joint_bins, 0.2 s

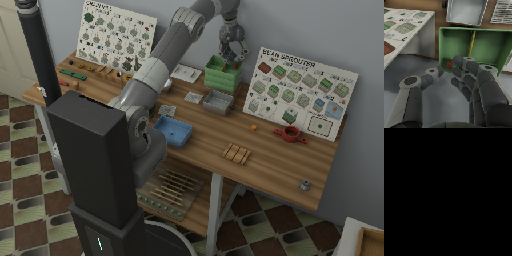R joints 4 61 11 49 -47 81 -110, 819 -52 178, 7 -21 -98, -11 97 -22, 18, tips 0 -22 176, 30 19 178, 0 20 178, -30 19 178. Torso joints 817. Base. Camera -669 -621 1282, 63 33 -70, 48 -87 2

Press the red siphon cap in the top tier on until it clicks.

129 126 128 131 129 126 130 31 128 128 128 128 128 128 128 128 128 128 128 128 128 128 128 128
